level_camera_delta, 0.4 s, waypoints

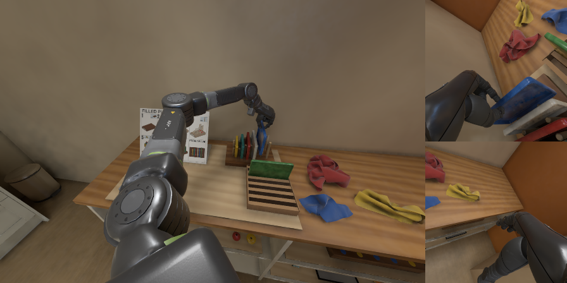R 528 299 1, 0 100 0, 86 0 51, 96, tips 15 -12 123, 21 106 124, 4 106 125, -13 107 122, -28 104 102. L 253 375 629, 7 96 27, -99 3 13, 2, tips 15 -35 124, 16 -59 125, 7 -45 63, -10 -42 56, -22 -42 51. Base. Head 60 36. Camera 611, -1 59 80, 100 2 0

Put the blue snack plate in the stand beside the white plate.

R500500500500500500500 L500552500500500500498t501489497i502511496m500501500r500499500l500500500 B500500500
